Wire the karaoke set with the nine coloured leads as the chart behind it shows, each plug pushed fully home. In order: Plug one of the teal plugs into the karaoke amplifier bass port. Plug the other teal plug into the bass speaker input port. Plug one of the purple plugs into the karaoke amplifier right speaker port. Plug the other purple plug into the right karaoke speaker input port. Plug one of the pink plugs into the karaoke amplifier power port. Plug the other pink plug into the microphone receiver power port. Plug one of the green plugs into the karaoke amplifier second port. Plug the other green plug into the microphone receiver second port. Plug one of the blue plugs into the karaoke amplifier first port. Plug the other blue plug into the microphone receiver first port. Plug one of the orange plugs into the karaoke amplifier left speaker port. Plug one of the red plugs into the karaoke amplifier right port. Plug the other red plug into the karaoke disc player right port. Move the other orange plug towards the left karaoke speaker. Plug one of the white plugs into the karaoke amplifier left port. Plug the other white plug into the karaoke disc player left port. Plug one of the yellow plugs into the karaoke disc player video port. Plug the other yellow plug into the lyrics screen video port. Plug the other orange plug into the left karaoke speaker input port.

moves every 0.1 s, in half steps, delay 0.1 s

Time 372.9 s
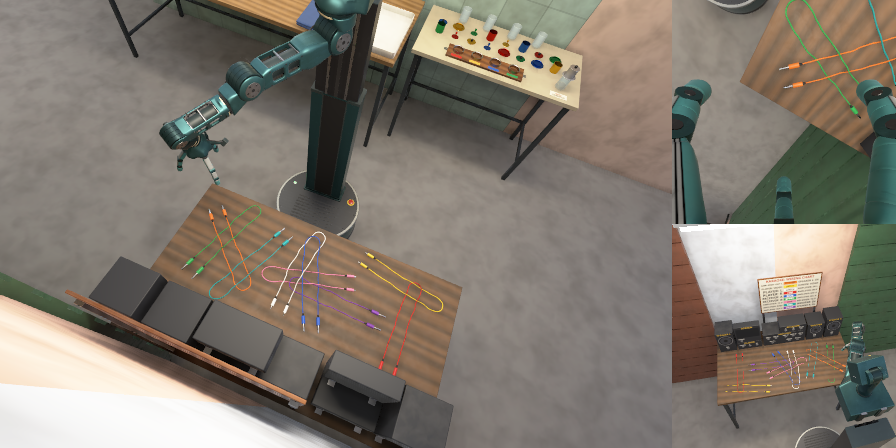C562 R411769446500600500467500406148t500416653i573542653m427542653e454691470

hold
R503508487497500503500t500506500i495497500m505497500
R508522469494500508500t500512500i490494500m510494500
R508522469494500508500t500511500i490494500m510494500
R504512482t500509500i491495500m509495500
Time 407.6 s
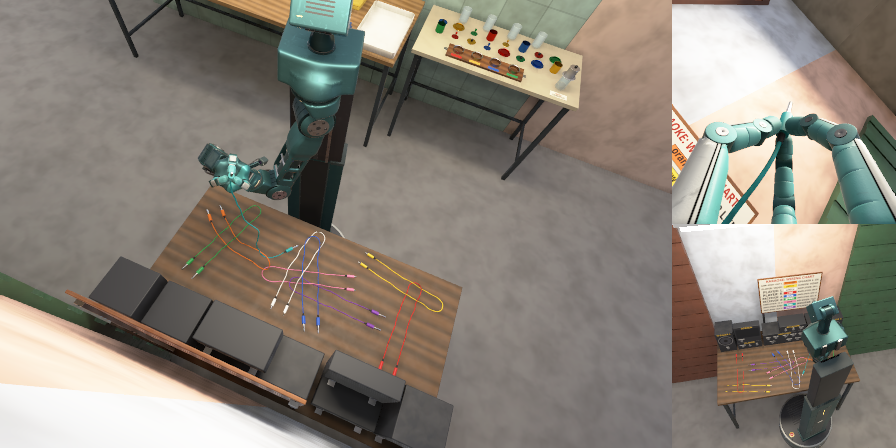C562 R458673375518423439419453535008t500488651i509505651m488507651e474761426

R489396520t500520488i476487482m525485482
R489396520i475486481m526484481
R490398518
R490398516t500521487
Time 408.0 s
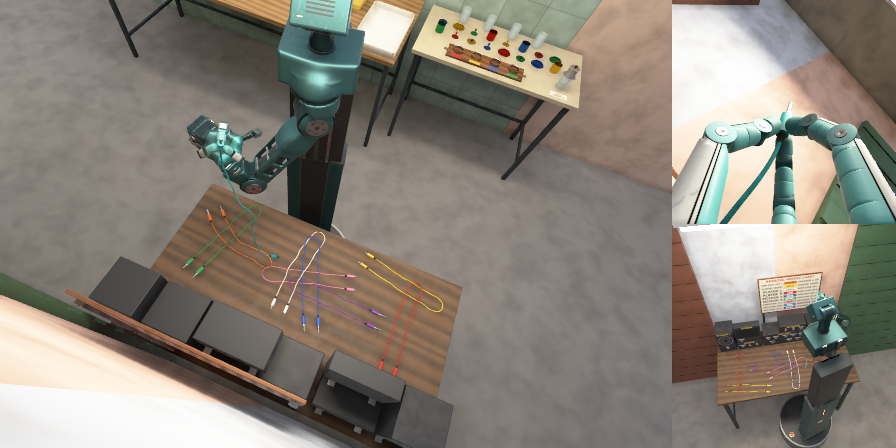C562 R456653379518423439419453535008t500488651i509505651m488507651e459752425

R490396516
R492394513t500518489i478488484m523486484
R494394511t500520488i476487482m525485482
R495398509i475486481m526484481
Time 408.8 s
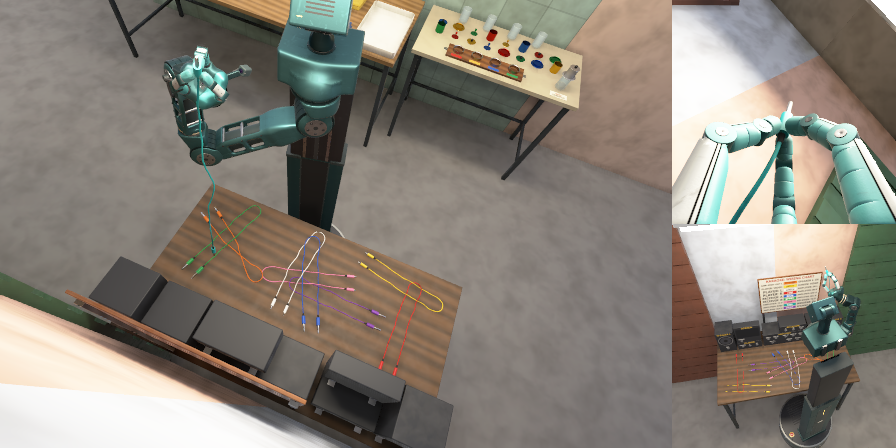C562 R453612383518423439419454535008t500488651i509505651m488507651e428716424

R500478500t500516491i481490487m520488487
R500494500t500514492i483490488m518489488
Rm518489488
Rm518488488
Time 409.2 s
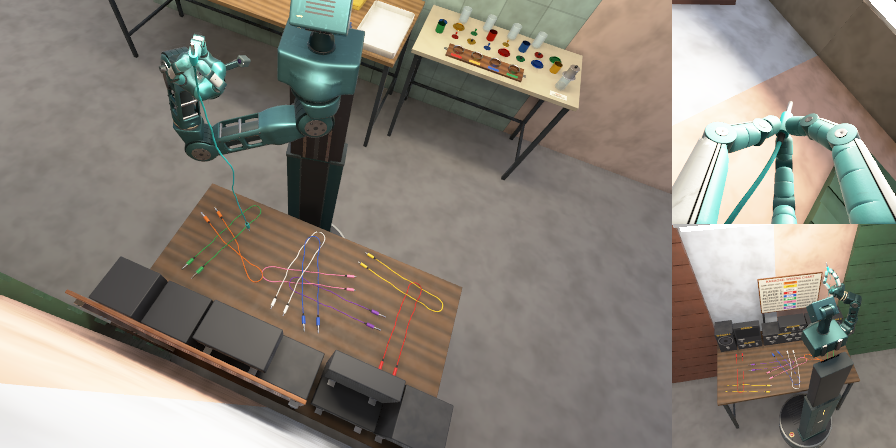C562 R453608383517423439419454535008t500487651i509505651m488507651e426710424

hold
hold
hold
hold
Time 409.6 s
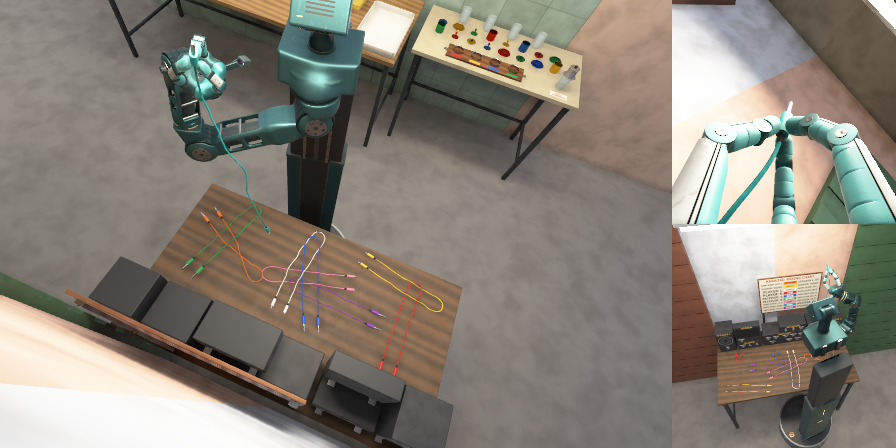C562 R453608383517423439419454536008t500487651i509505651m488507651e426710424

hold
hold
hold
hold
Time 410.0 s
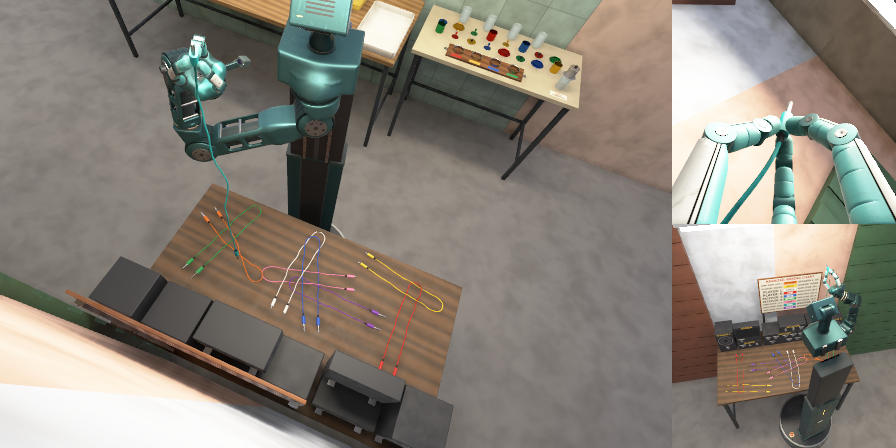C562 R453608383517423439419454536008t500487651i509505651m488507651e426710424

hold
hold
hold
hold
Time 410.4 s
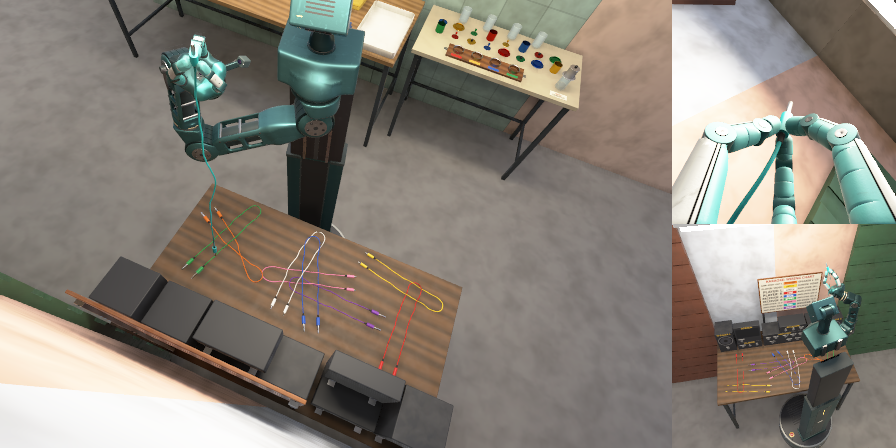C562 R453608383517423439419454536008t500487651i509505651m488507651e426710424

hold
hold
hold
hold
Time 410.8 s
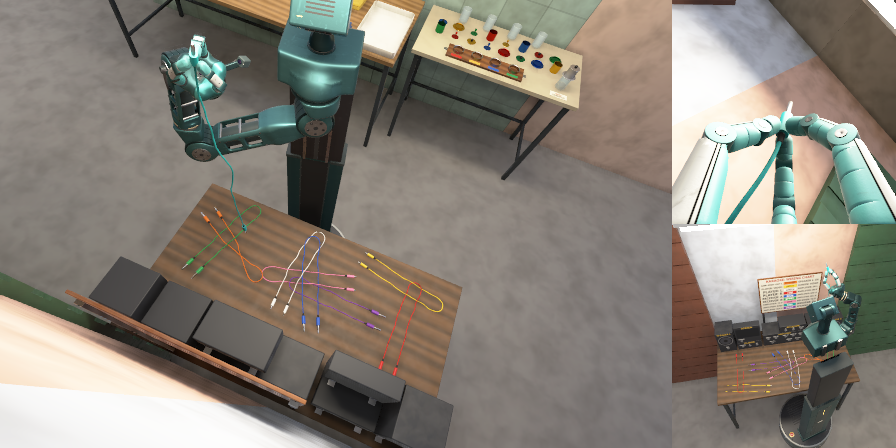C562 R453608383517423439419454536008t500487651i509505651m488507651e426710424

hold
Rt500515492i482490489m518488488
Ri482490489m518488488
Ri482490489m518488489
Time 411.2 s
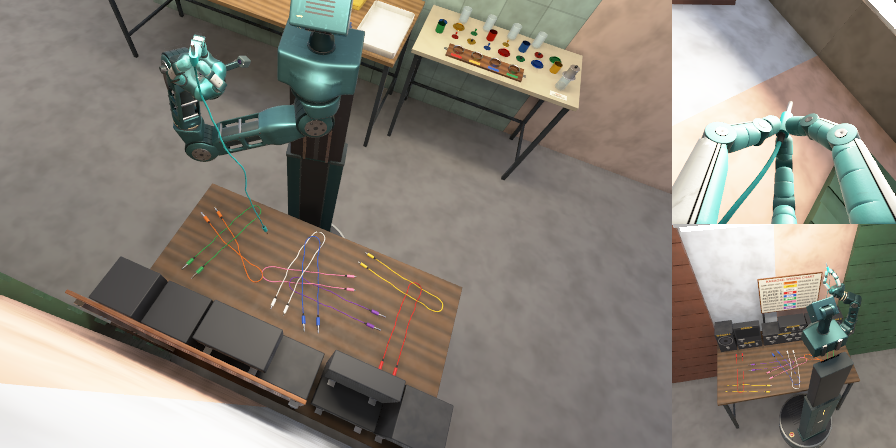C562 R453608383517423439419454536008t500487651i509505651m488507651e426710424

Ri482490488m518488488
Ri482490488m518488488
Ri482490488m518488488
Ri482490488m518488488
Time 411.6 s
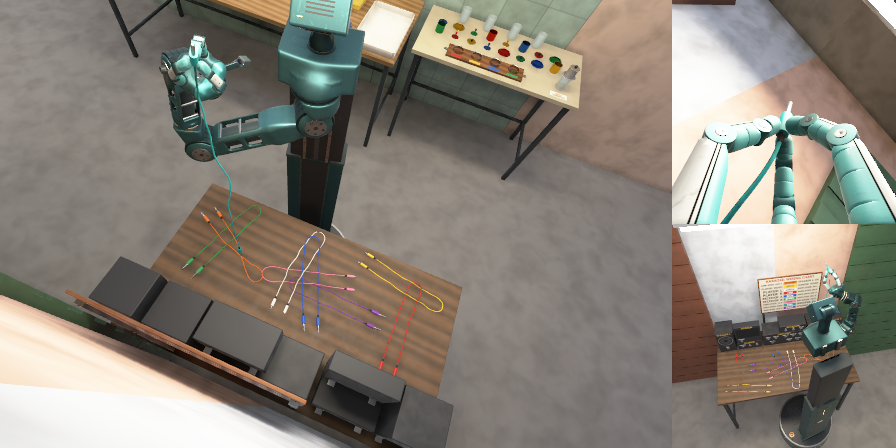C562 R453608383517423439419454536008t500487651i509505651m488507652e426710424

Ri482490488m518488488
Ri482490488m518488488
Ri482490488m518488488
Ri482490488m518488488
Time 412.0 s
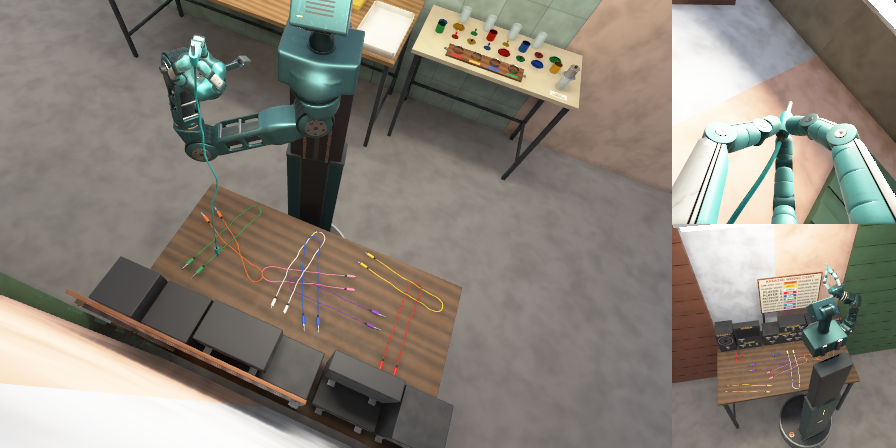C562 R453608383517423439419454536008t500487651i509505651m488507652e426710424

Ri482490488m518488488
Ri482490488m518488488
Ri482490488m518488488
Ri482490488m518488488
